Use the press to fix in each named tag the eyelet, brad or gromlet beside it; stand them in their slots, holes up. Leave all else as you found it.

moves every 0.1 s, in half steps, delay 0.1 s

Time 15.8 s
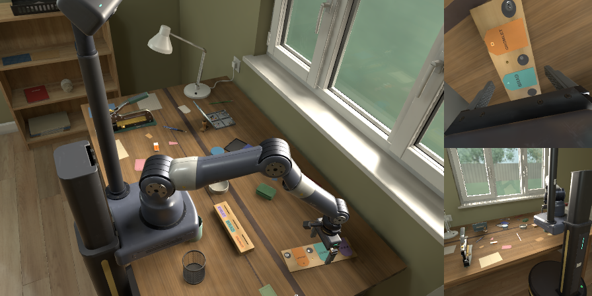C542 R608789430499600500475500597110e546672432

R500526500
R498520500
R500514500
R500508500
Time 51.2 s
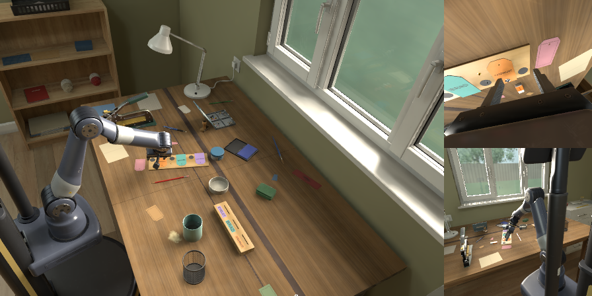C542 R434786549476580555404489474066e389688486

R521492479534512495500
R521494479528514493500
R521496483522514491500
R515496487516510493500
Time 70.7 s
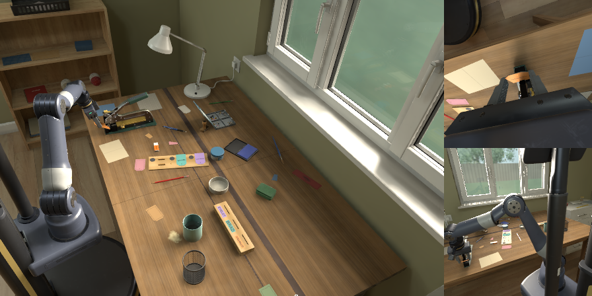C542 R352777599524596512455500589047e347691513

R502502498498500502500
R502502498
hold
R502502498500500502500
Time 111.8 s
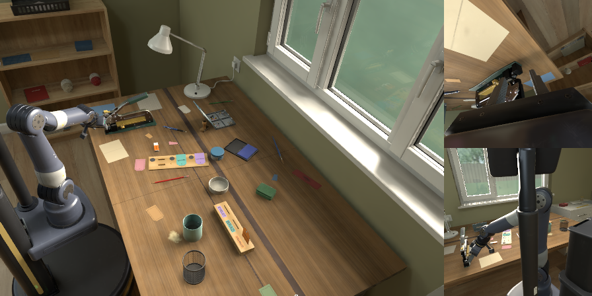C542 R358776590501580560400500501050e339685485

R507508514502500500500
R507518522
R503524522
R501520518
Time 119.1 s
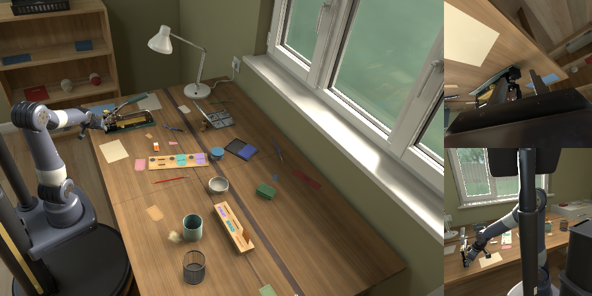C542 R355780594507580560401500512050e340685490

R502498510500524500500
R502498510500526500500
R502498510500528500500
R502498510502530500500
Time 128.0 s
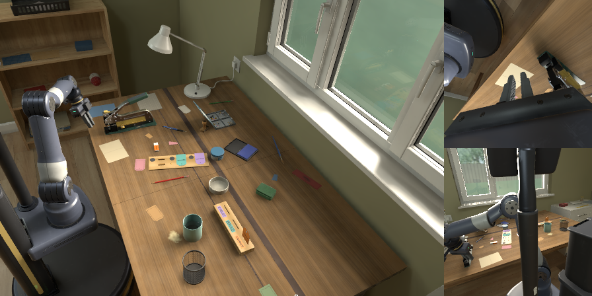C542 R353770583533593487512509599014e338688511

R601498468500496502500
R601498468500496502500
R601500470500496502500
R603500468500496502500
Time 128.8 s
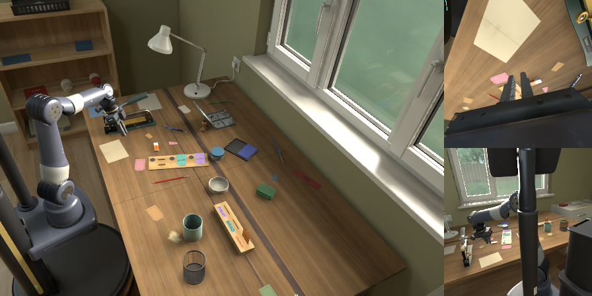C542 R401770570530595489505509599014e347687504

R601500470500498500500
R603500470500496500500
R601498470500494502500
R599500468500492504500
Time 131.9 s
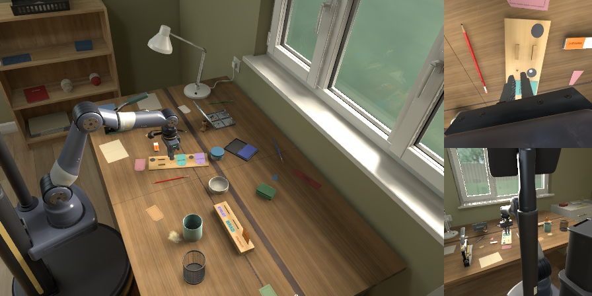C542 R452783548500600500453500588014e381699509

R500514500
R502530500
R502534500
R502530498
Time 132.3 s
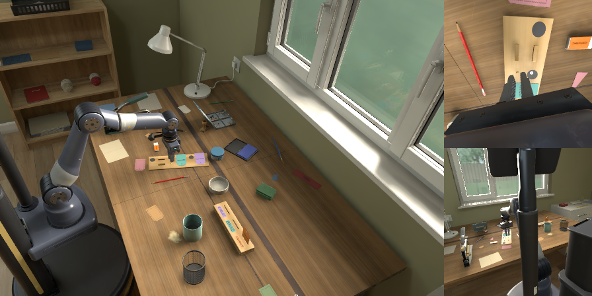C542 R452788549500600500453500588014e383700510

R500522498
R500516500
hold
hold
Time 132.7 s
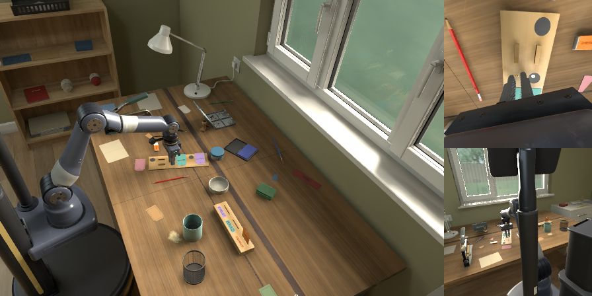C542 R452792549500600500453500588014e384701511

R498498498500500500493
hold
R500500498
hold
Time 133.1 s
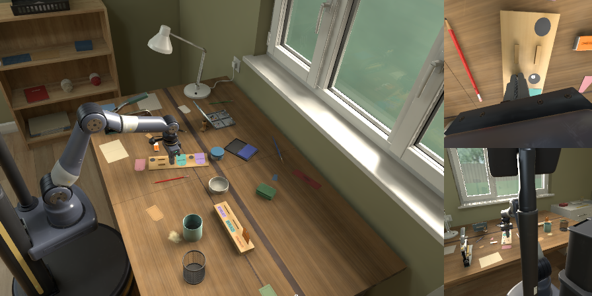C542 R452792549500600500453500588003e384701511

hold
hold
R498498500500500500497
hold
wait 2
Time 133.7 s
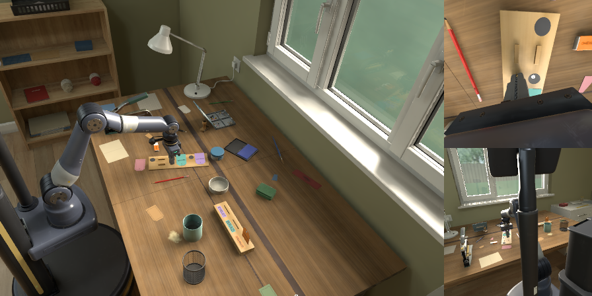C542 R452792549500600500453500588001e384701511

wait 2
R500482498500500500509
R502466500500498500500
R514466507500484500500
R527476513500470500500
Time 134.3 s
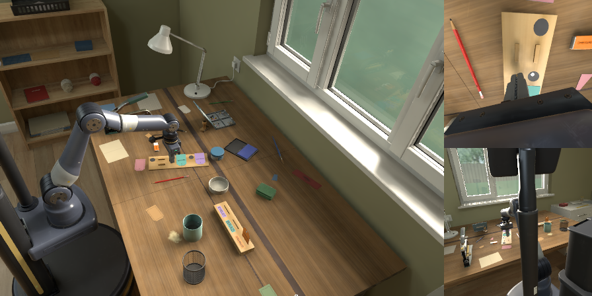C542 R453787549500600500448500586002e384700511

R539488520500460500500
R543496522500454500500
R545500522500450500500
R545500522502450500500
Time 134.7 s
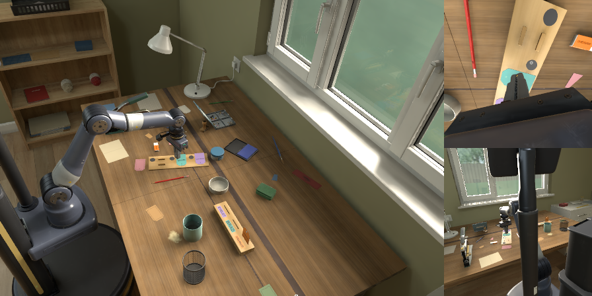C542 R462786554500600500423500564002e391706514

R545500522502452500500
R543498522500452500500
R543498522500452500500
R543500522500452498500
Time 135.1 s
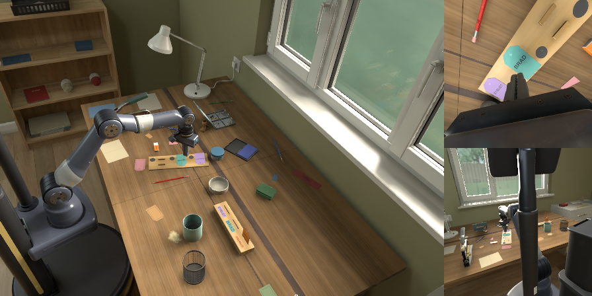C542 R471786559499600500407499536002e399716519

R543500522502452498500
R541498522502454500500
R537498518500460500500
R531502513500466500500
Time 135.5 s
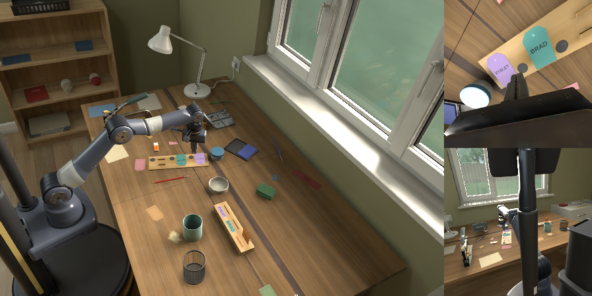C542 R481786564500600500400500498002e407728523

R518508509500480500500
R506514502500492500500
R500510500
R500504500
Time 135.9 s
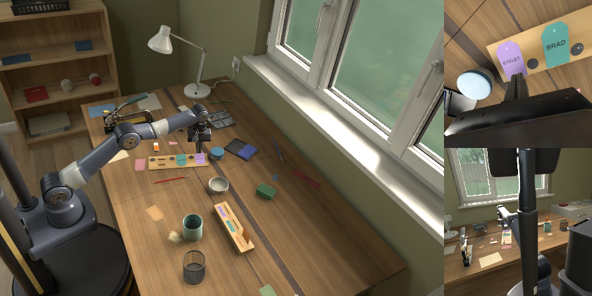C542 R484788565500600500401500488002e410733524

R500502500
hold
hold
hold
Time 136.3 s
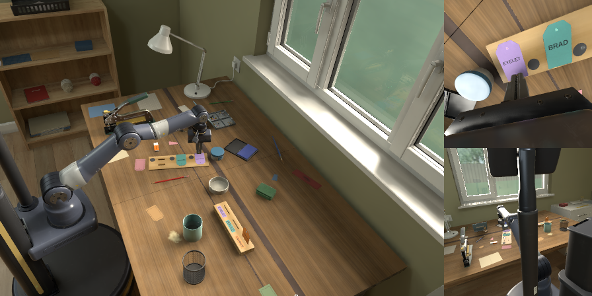C542 R484789565500600500401500488002e410733525

hold
R500502500
R500506502
R500508504
R500506504500500500514
hold
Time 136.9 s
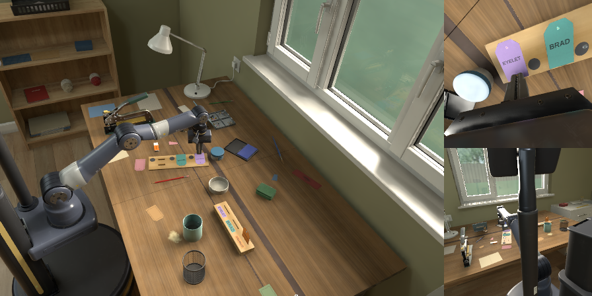C542 R484790566500600500401500488007e410735525

hold
hold
hold
hold
R498482498
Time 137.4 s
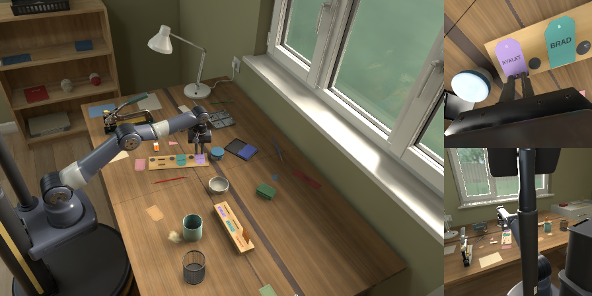C542 R484790566500600500401500488016e411735525

R498468498504498500540
R494474492512494505540
R491492484520492511540
R489502480525492513540
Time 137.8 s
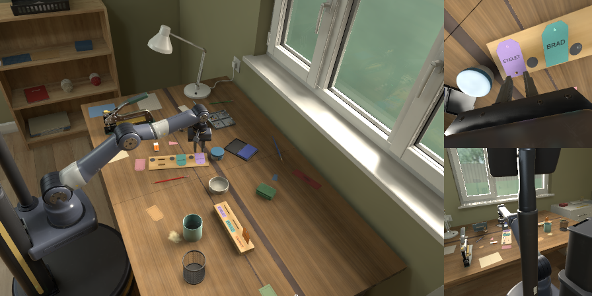C542 R483786565496600508401497484034e410732522

R489504482529492513532
R493504482534494511500
R495504480534496511500
R497500480534496509500
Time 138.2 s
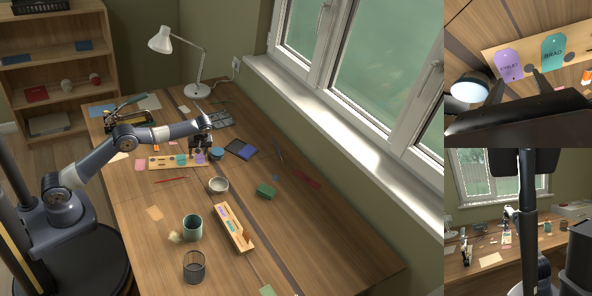C542 R482787560485593533403492478066e411727513

R499498482534498505500
R501496482534502503500
R505492480534504503500
R509492480534506501500
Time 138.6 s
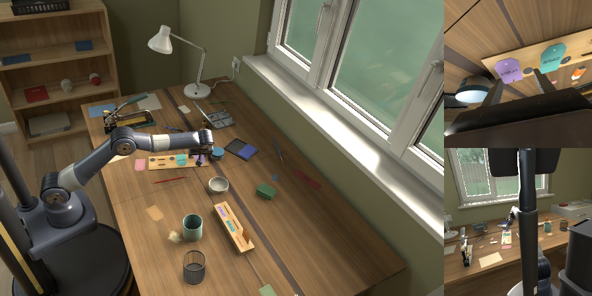C542 R483787557483583553403494477066e412724505

R511492480532508501500
R511490480530508499500
R513492483526508497500
R509492486516508499500
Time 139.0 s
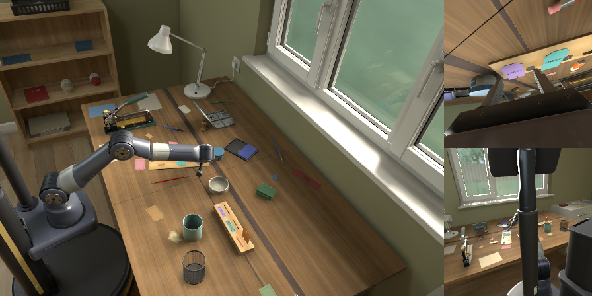C542 R486785553487569571402499482066e412723498

R504496492508504500500
R500496496504502500500
hold
R498498500502500498500
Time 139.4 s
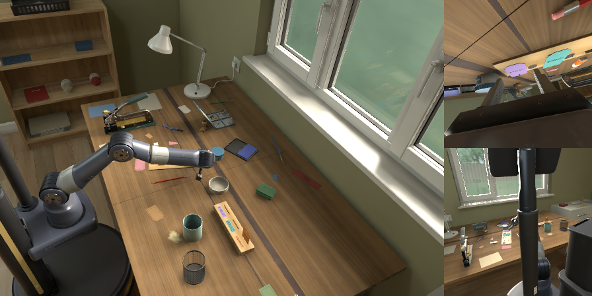C542 R486785552488566574401500485066e412723496

hold
hold
hold
hold
R500508502
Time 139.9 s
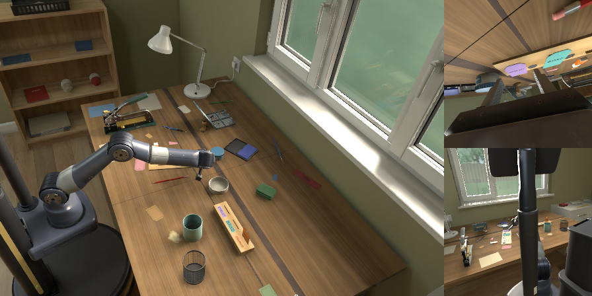C542 R486785552489566574401500485066e412723496

R500520506
R500524508500502502500
R498518506
R498510502
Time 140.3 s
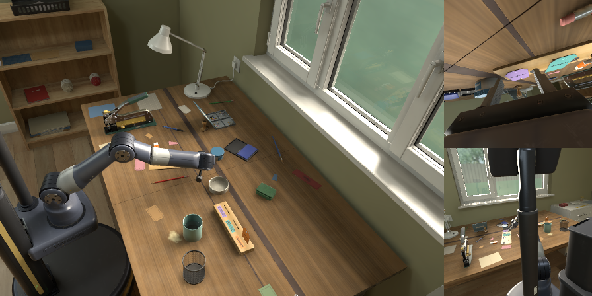C542 R487790553489566574401499485066e413725497

hold
hold
R500498500500500500460
R498498500500500500460
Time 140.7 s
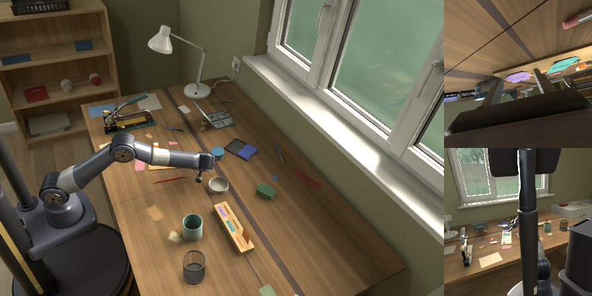C542 R487790553489566574401499486058e414725497

R498498500500500500460
R498498500500500500460
R498498500500500500490
R498498498500500500490
R498498498500500498490
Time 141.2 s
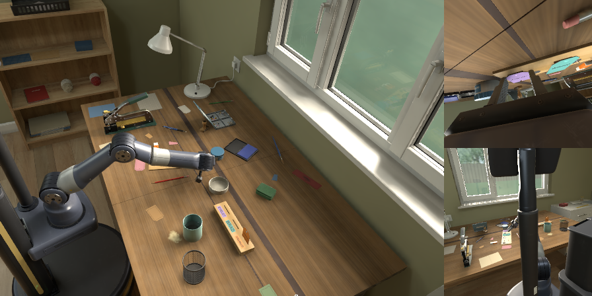C542 R487790554489566574401499486047e414725497

hold
hold
R500498500
hold
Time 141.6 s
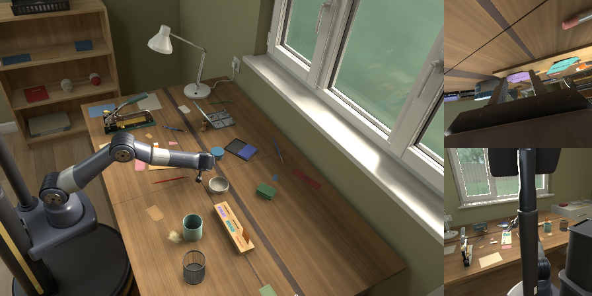C542 R487790553489566574401500486047e413725497

hold
hold
R498482500
R496464498
R484454495500502500500
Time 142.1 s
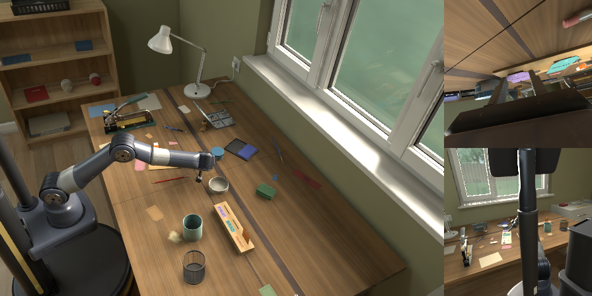C542 R487788553489566574401500486047e413723497

R468452493
R452454490500504500500
R440458487500508500500
R433460485500508500500
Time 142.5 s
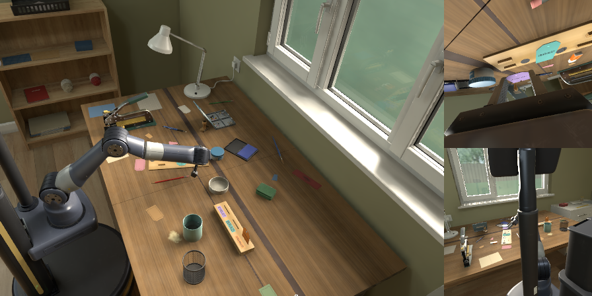C542 R479778552491566575401500489047e402711495

R431460483498508502500
R431460485498514502500
R436462489500518500500
R450468494500520500500
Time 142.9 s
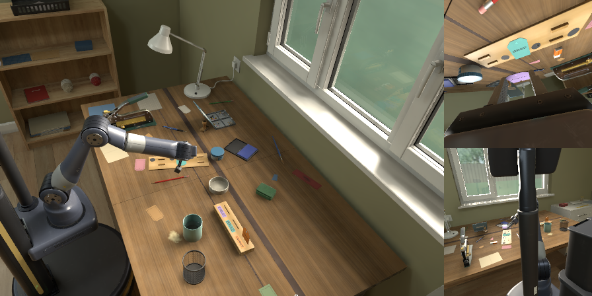C542 R465770548498566575400499498047e385698493

R464476496500522500500
R476482497500524500500
R484488499500524500500
R490490502500524500500
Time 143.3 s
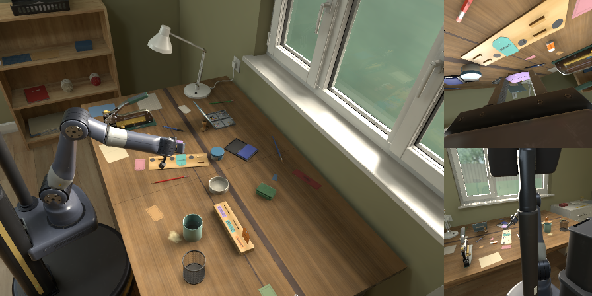C542 R458765548511566574401499516047e373692492

R494494502500524500500
R498496500498524500500
R500496500498524500500
R500496500500524500500
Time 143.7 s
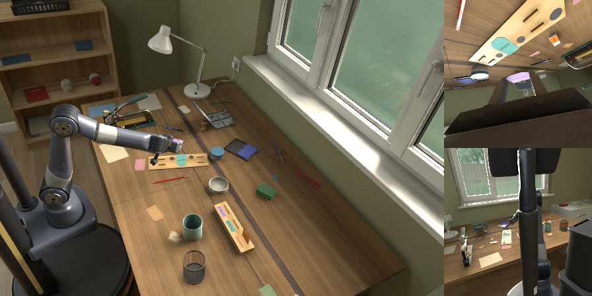C542 R457764548526567570407499535047e366689492

R500496498500524498500
R498496498500524498500
R498496496500524500500
R498496496500524500500
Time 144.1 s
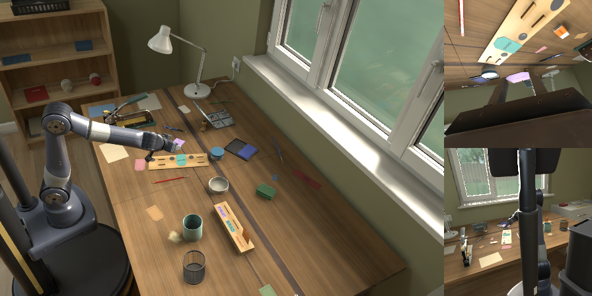C542 R457763548539566564415500552047e360688492

R498496496500524500500
R496496494500524500500
R496498494500524500500
R496496494500522500500
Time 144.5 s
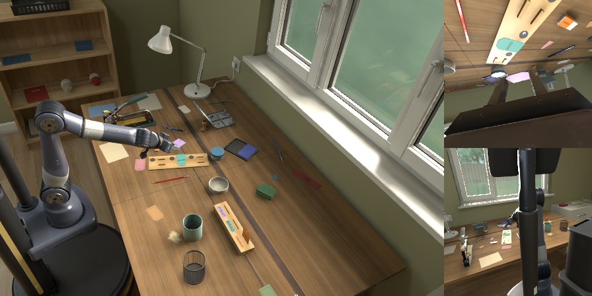C542 R456763547548566557424499565047e354686491

R494496494500520500500
R492498492498520500500
R492500494498518500500
R490498496500516500500
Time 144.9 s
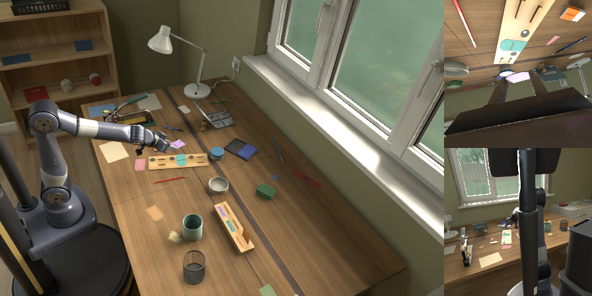C542 R455762545557567549435500576047e350686491

R488500497500514500500
R488500499500512500500
R486500499500510500500
R484500499500510500500
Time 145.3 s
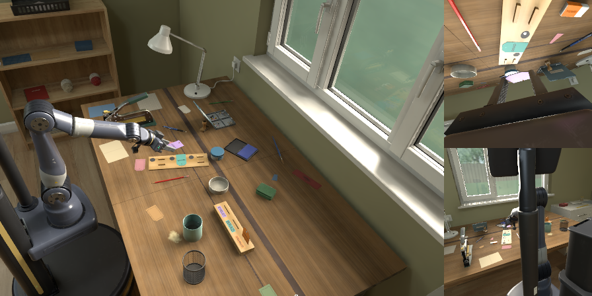C542 R452762545561566543443500582047e346685490

R484500501500510500500
R484500503500508500500
R484500503500506500500
R482502503500506500500
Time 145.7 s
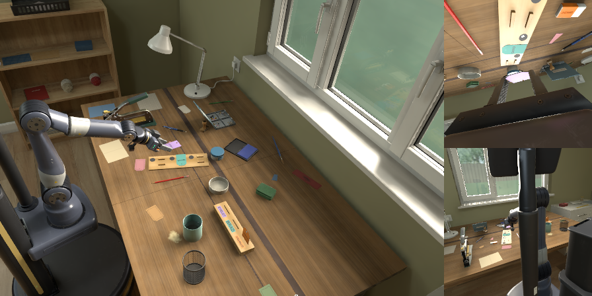C542 R449762546564566539448500586047e343685489

R480502503500506500500
R480502505500506500500
R480502505500504500500
R478502507500504500500
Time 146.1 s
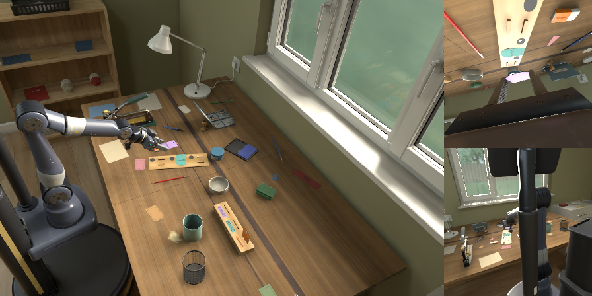C542 R445763547566566536452500588047e341685488

R478504507500504500500
R476504509500504500500
R474502509
R472504509500502500500
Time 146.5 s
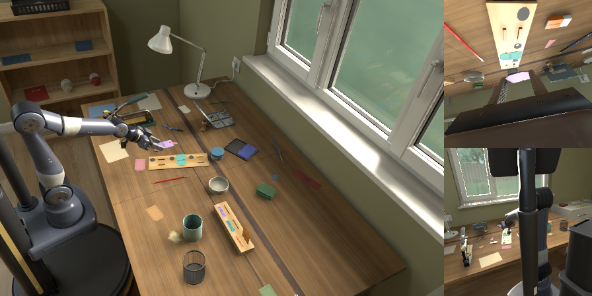C542 R439764549567566534455500589047e338685486

R474504511500502500500
R484502507
hold
hold
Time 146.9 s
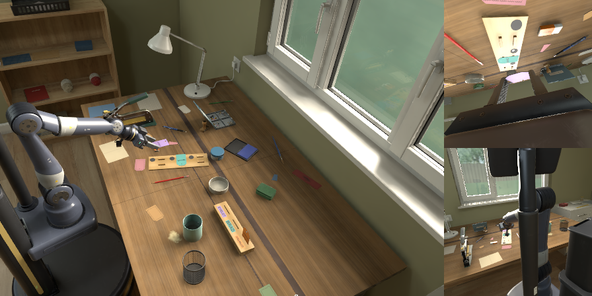C542 R435764550567566533455500590047e337685485

hold
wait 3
R502500500
hold
hold
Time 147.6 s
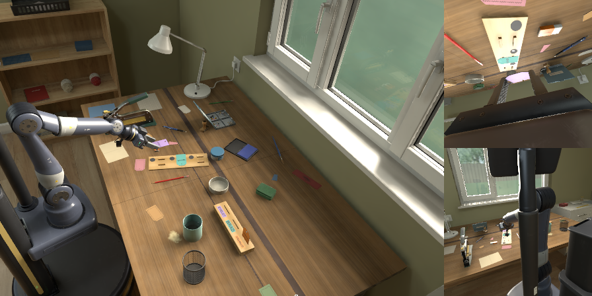C542 R435764550567566533455500590047e337685485

hold
R484502505
R469504513500502500500
R463506514
R463506516
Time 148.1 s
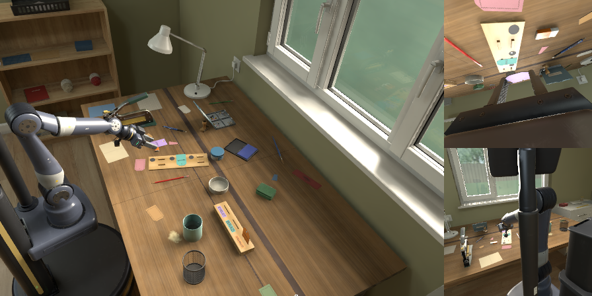C542 R431765552567566533456500590047e336685483

R459506518
R457506518
R455508520
R453508522
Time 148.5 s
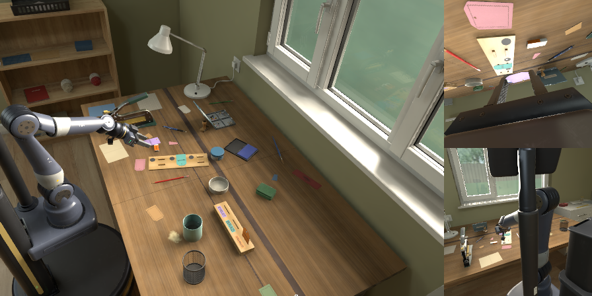C542 R420767557567567533456500590047e334685481

R449508524
R445510524
R441510525
R437510527
